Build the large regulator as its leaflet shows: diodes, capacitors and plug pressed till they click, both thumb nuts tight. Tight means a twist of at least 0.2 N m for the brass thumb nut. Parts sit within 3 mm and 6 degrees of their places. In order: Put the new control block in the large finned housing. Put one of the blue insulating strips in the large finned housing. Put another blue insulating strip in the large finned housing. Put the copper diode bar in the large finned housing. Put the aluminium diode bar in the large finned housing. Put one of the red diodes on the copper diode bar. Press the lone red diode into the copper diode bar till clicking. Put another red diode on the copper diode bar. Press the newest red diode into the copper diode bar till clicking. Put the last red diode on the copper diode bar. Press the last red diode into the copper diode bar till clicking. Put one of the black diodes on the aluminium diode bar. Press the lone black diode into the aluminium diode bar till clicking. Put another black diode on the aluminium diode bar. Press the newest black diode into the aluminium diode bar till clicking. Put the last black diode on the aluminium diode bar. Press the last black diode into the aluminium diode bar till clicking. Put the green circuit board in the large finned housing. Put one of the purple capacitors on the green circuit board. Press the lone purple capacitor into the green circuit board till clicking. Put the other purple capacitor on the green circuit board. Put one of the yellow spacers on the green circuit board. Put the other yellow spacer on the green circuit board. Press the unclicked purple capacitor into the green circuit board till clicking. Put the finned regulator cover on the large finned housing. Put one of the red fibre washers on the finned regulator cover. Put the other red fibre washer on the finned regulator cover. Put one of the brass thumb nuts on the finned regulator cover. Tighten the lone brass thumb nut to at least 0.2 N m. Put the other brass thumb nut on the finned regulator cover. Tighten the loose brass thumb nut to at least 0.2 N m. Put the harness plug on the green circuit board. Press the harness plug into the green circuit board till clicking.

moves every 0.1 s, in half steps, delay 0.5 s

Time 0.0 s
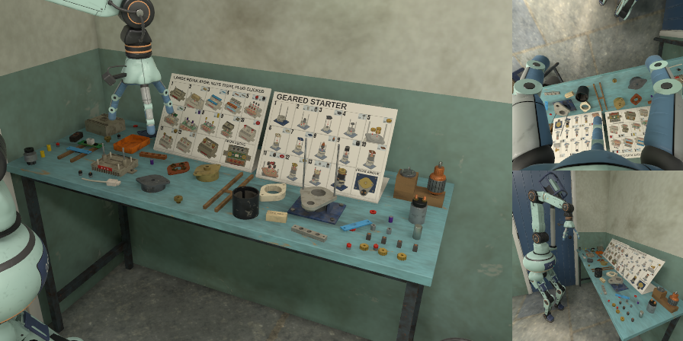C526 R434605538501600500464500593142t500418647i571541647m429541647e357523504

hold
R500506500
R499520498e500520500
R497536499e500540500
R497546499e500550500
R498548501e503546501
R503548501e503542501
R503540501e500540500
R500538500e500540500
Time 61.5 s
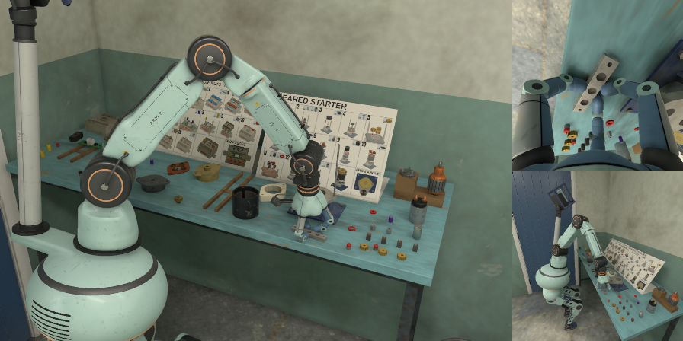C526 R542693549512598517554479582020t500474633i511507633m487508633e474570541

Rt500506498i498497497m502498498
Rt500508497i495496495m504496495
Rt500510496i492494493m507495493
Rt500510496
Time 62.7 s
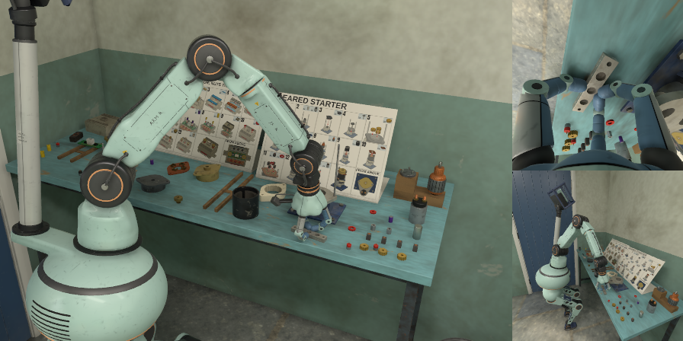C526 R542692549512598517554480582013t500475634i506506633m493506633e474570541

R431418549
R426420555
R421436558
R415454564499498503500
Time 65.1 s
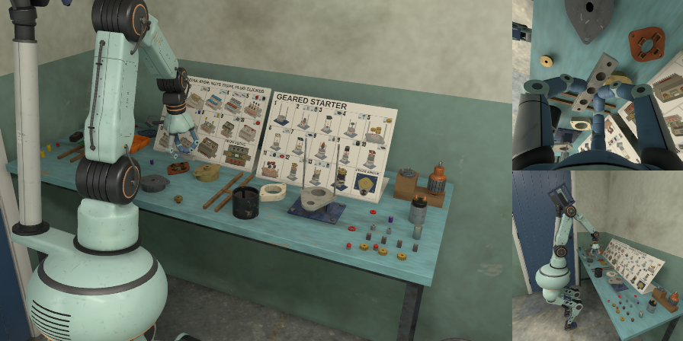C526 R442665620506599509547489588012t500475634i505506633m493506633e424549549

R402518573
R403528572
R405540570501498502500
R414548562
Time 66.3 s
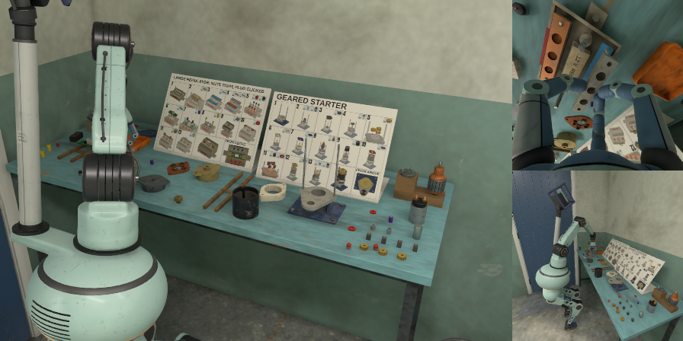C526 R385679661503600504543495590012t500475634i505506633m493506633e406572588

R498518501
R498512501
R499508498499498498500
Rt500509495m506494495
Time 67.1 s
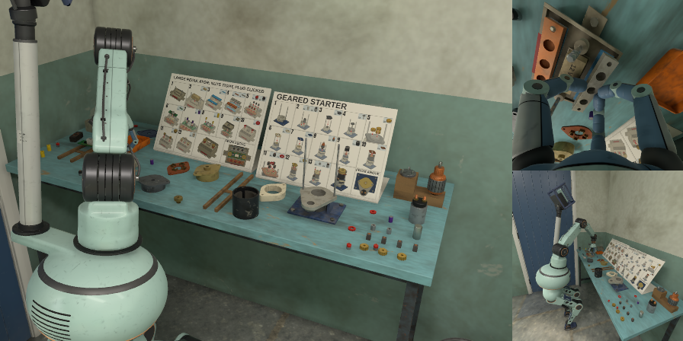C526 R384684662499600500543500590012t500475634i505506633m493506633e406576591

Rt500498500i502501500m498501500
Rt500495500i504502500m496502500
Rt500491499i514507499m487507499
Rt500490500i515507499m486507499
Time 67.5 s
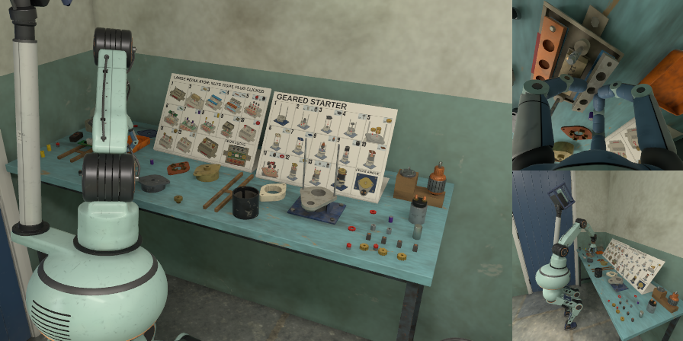C526 R384684661500600500542500591012t500475634i505506633m493506633e405576591

Rt500492500i513505499m488505500
hold
hold
Rm499500500
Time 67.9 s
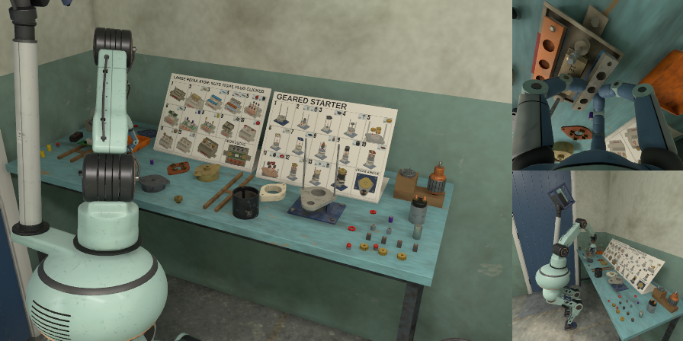C526 R384684661500600500542500591016t500473634i507507634m492507633e405576591

Rt500496503
hold
hold
Rt500496503
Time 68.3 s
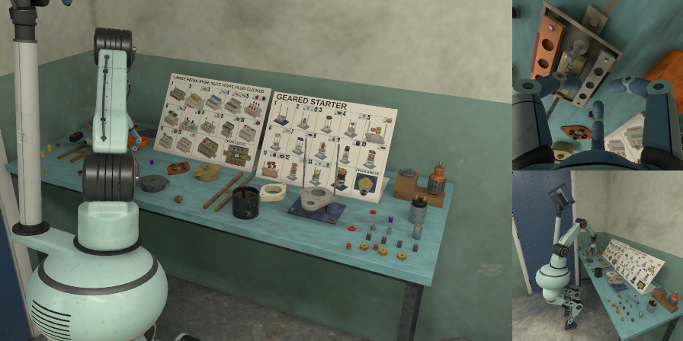C526 R384684662500600500542500591039t500467632i521513633m479513632e406576591

R501496497
R501466497t500496503
R499442498
R500456500t500504499
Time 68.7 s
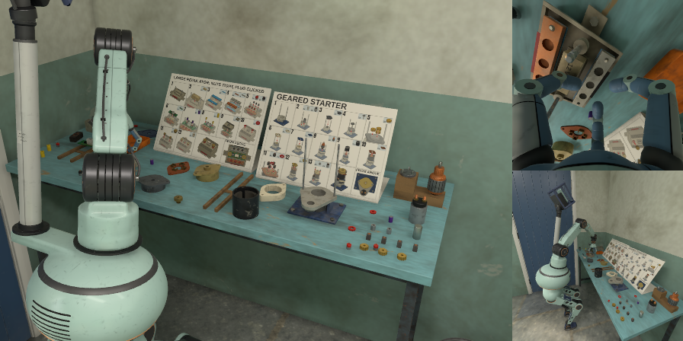C526 R384684662500600500542500591041t500467632i523513632m477513633e406576591

R500486500t500509497
Rt500509497
hold
Rt500502500
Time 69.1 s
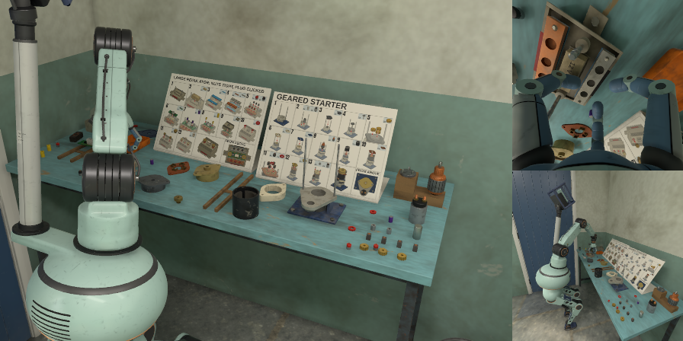C526 R384681661500600500542500591043t500464635i523513632m477513633e406575590

Rt500493507i507504507m493504507
Rt500480513i522513515m478513515
Rt500458515i536520515m464520515
Rt500458508i540523507m460523507
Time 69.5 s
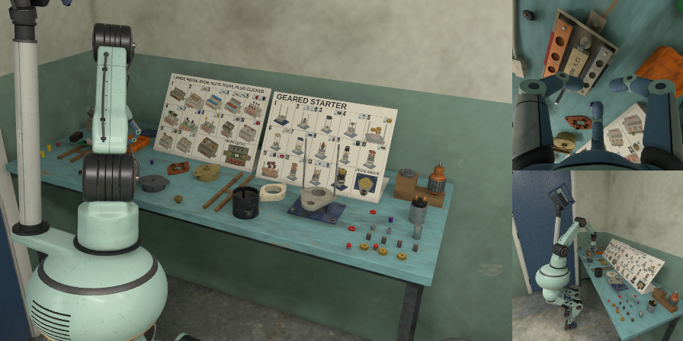C526 R384675661500600500542500591039t500471633i523513632m477513633e406573588

Rt500470501
Rt500483497i515509497m485509497
hold
Rm498501499
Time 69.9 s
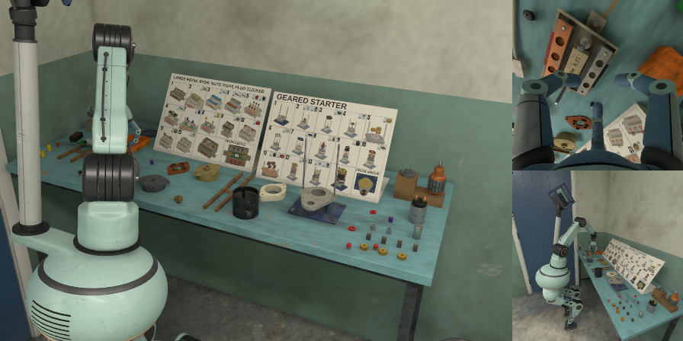C526 R384675661500600500542500591066t500460643i536521644m464521644e406573588

hold
hold
R507480496
R519460485
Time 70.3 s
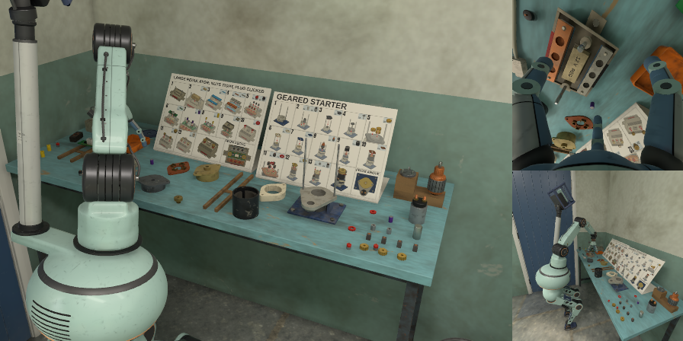C526 R384675661500600500542500591142t500421647i570540647m430540647e406573588

R548460464
R574474445
R588480437498502501500
R588484434498500501500t500506500i494497500m505497500
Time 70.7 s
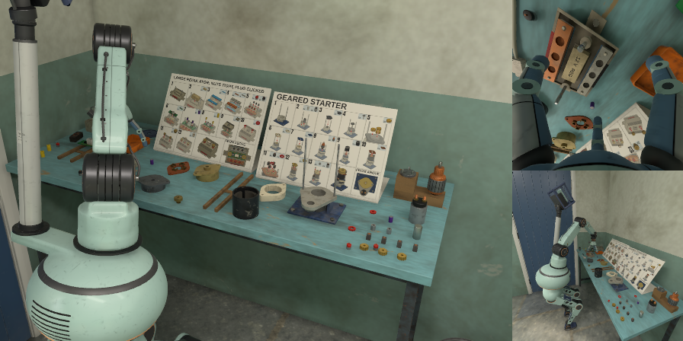C526 R384675661500600500542500591142t500418646i571541646m429541647e406573588

R588488434499496498500t500513500i489494500m510494500
R593492433499490498500t500512500i490494500m510494500
R593496433497488499500t500510500i490494500m509494500
R591498434497488499500t500506500i490494500m510494500
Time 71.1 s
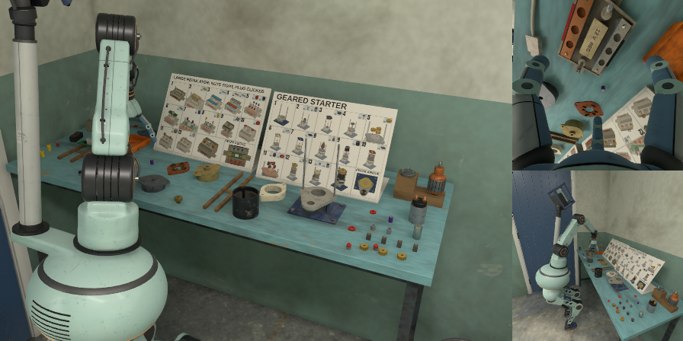C526 R396668653499600501542500591142t500418646i571541646m429541647e412565580

R590500433499488498500t500505500i490494500m510494500
R592500432499488498500t500505500i490494500m510495500
R590500433499488498500t500506500i490494500m510495500
R589500436499488498500t500507500i490494500m510495500
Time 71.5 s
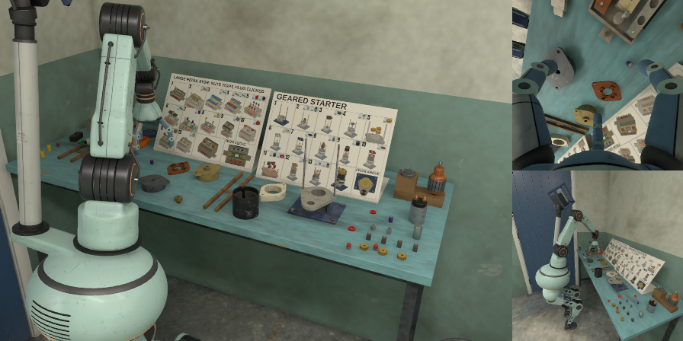C526 R416665638499600501538500593124t500430647i560535647m439535647e420557567

R591500434499488498500t500508500i490494500m510494500
R591500434499490498500t500509500i490494500m510494500
R593500433499488498500t500509500i490494500m510494500
R593500433499488498500t500509500i490494500m511494500
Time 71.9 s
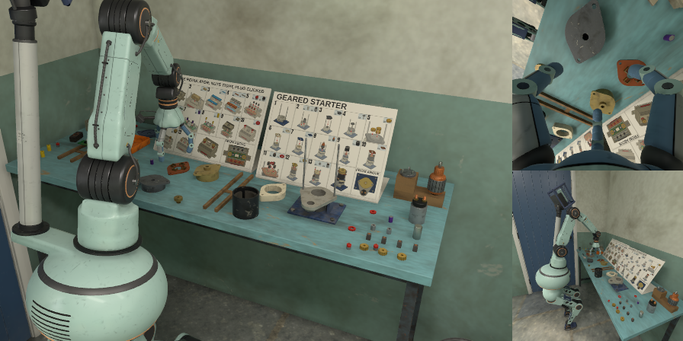C526 R434665626499600500530500595104t500437647i550529647m449529647e424552556

R591500434499488498500t500511500i489494500m511494500
R591502434499488498500t500512500i489494500m511493500
R591502434499488498500t500512500i489494500m511493500
R591500434499488498500t500512500i494496500m507496500
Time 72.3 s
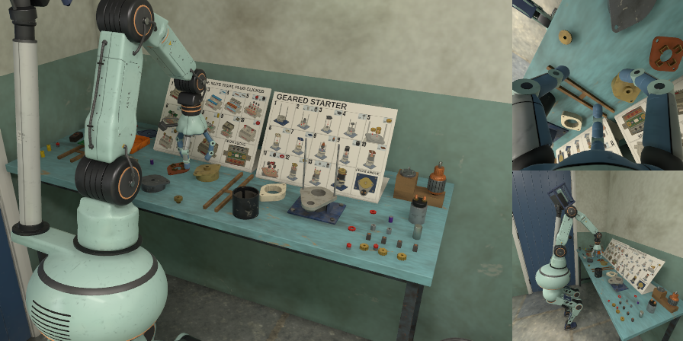C526 R456665610499600501521500598077t500448647i537521647m462522647e426550549

R591500434499488498500t500512500i495497500m506497500
R594502432497488499500t500512500i497498500
R594502432497488499500t500502500i496498499m504497499
R593500433498488497500t500504498i492495497m508495497
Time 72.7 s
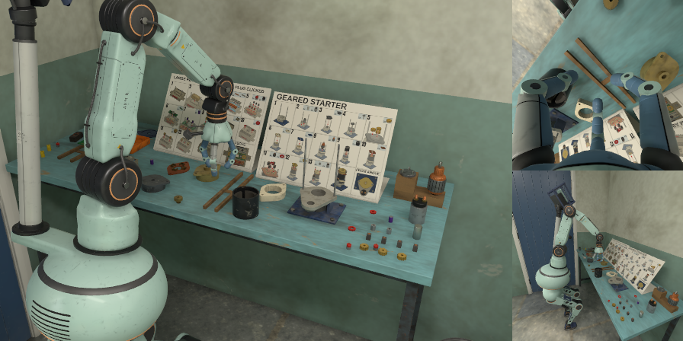C526 R476666595499600501511499599049t500461647i525514647m475515647e429549546

R593500433498488497500t500502499i498499499m502499499
R593502433499488498500t500506499i496498498m504498498
R593502433499488498500t500508498i494497497m506497497
R593502433499488498500t500502501i503502501m497502501
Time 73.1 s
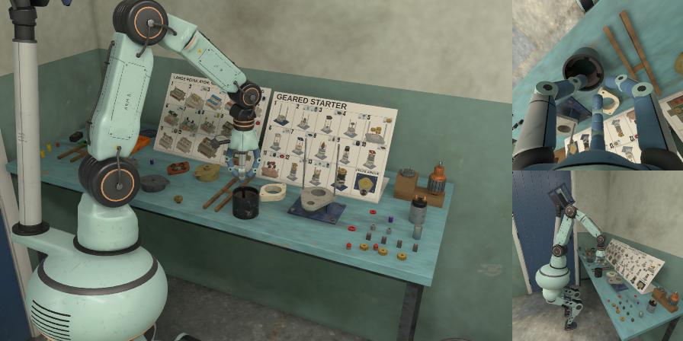C526 R496666581498600501502499600029t500476647i519511647m482511647e435551547

R593502433499488498500t500499501i501500501m499501501
R591504434499488498500i506503503m494503503
R591508434499490498500
R589516436499490498500
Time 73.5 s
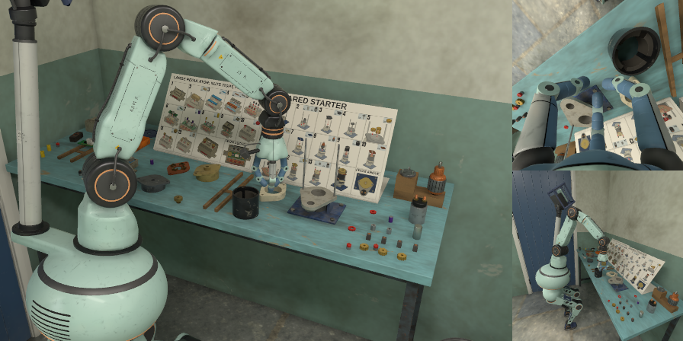C526 R516666567499600501493499600019t500479646i514508645m486508645e446554547

R584530439
R584542439m499501500
R583552440
R576556444
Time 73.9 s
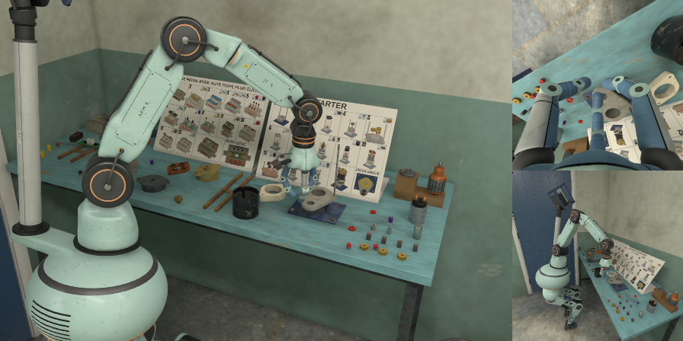C526 R536666552499600500484500599021t500480646i515509646m485509646e459560544

R557556459
R538552473
R519534488
hold
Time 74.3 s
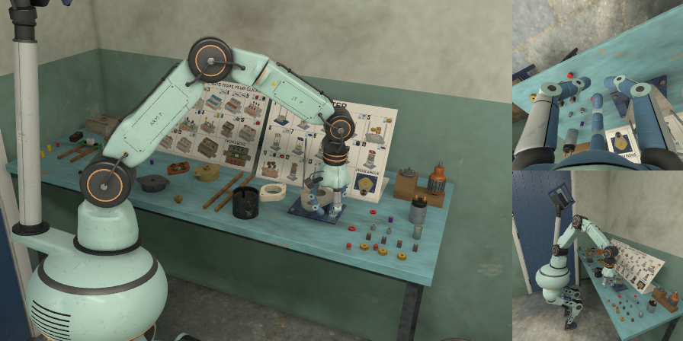C526 R554673539499600500481500598024t500480646i517510647m483510647e475570539

R500502500
hold
R501502502
R501510502
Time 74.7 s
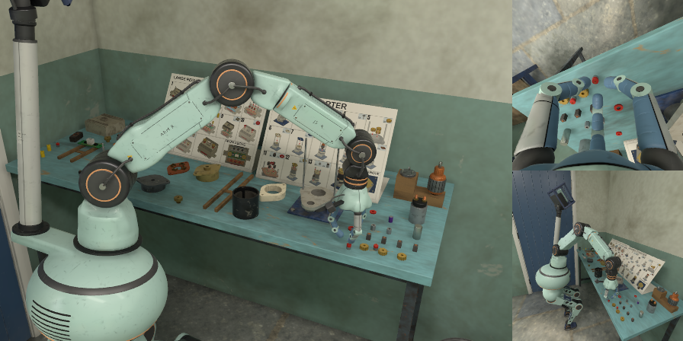C526 R565684531499600500481500598024t500480646i517510647m483510647e488582535

R500520500
R500526500
R503524501
R501514502
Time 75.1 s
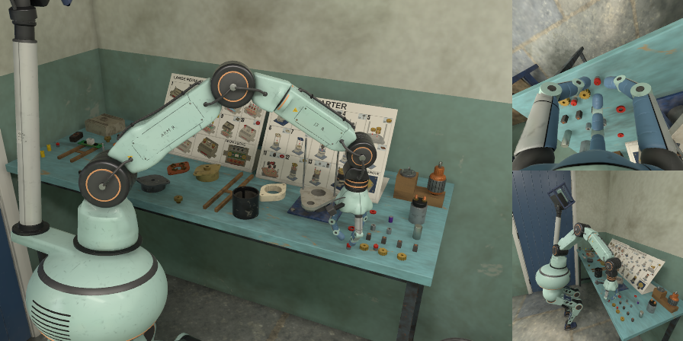C526 R566685531500600500481500598024t500480646i517510647m483510647e488583534

hold
hold
Rt500504500i496498500m505497500
hold
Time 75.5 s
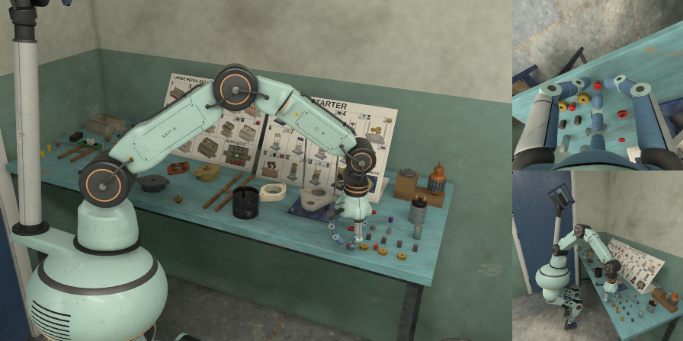C526 R566688531500600500481500598024t500480646i517510647m483510647e490585534

Rt500504501i495497500
Rt500504501i495497500m505497500
Rt500505500i495497500m505497500
Rt500506500i495497500m505497500
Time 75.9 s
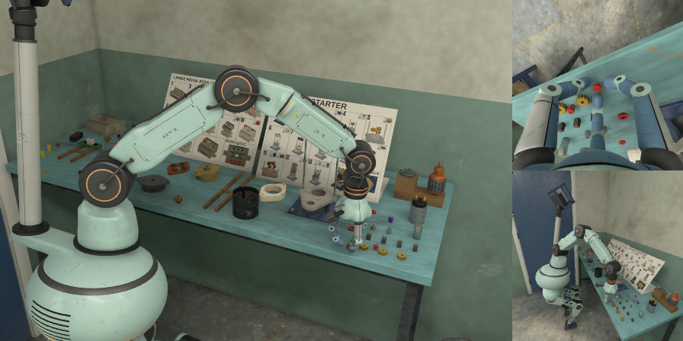C526 R566690531500600500481500598024t500480646i517510647m483510647e490586535

Rt500502499i498499499m502499499
Rt500504497i494497496m506496496
Rt500508495i490494493m510494493
Ri490494494m511494494
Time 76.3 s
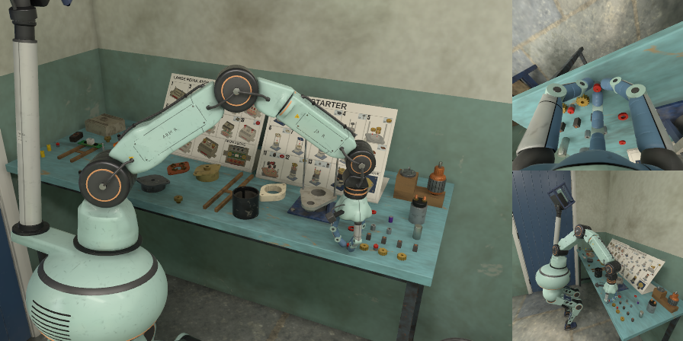C526 R566690531500600500481500598012t500485647i512507647m488507647e490586535

hold
hold
R500486500m510494494
R500470500
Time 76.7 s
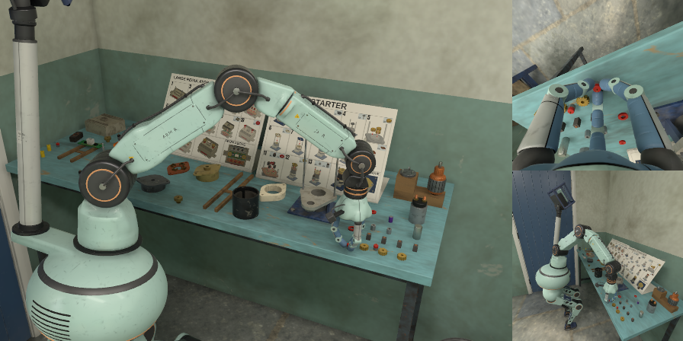C526 R566690531500600500481500598009t500486647i510506647m490506647e490586535

R500456500
R502450499
R502466499
R500488500
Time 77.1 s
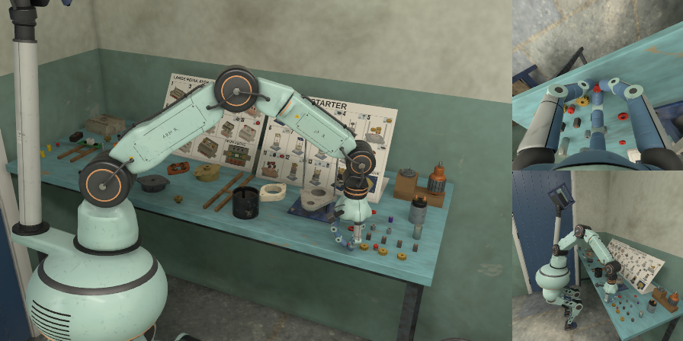C526 R566690531500600500481500598008t500487646i510505646m490506647e490586535

hold
hold
B500501500
B500505501
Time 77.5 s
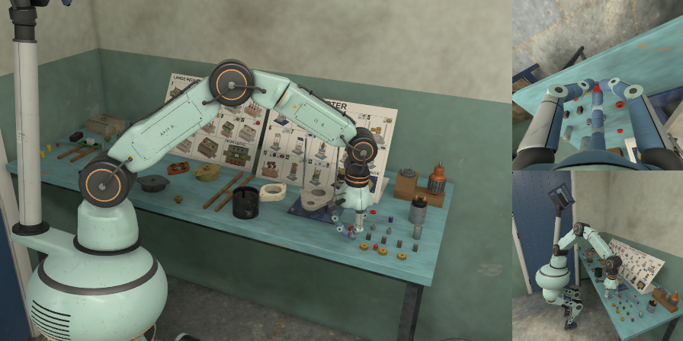C526 R566680531500600500481500598008t500487646i510505646m490506646e488582534

B501513501
B502519502
R497498502 B502519502
B501513501
hold
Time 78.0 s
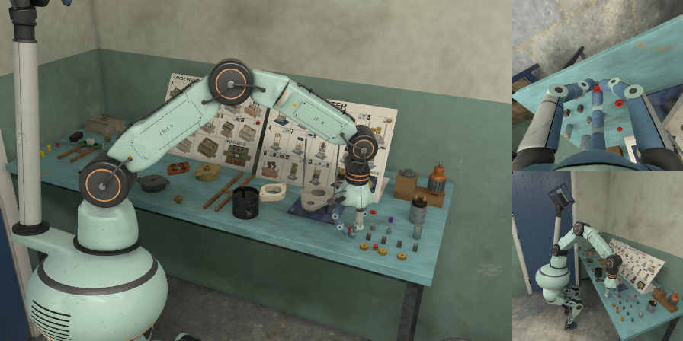C526 R566680531500600500481500598008t500487646i510505646m490506646e487582534

hold
hold
hold
hold
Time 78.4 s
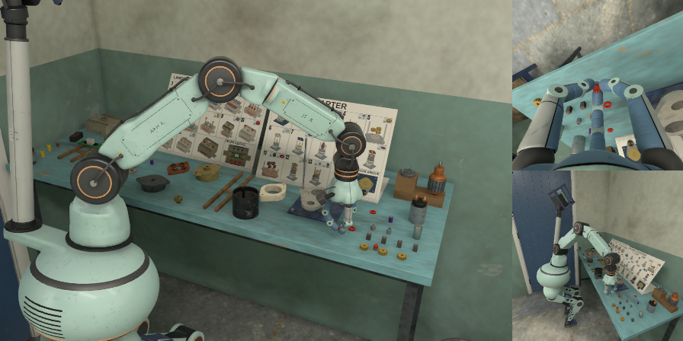C526 R559680536500600500480500598008t500487646i510505646m490506646e481582538

hold
R498482501
R490464506
R455462526
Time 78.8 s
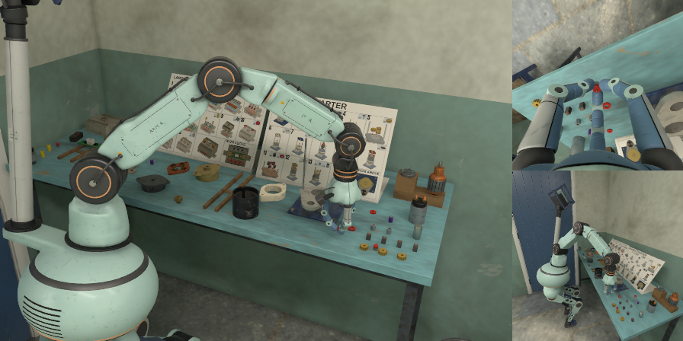C526 R559680536500600500480500598008t500487646i510505646m490506646e480582539

R421468548
R401472561
R398478563
R392484565501506502500
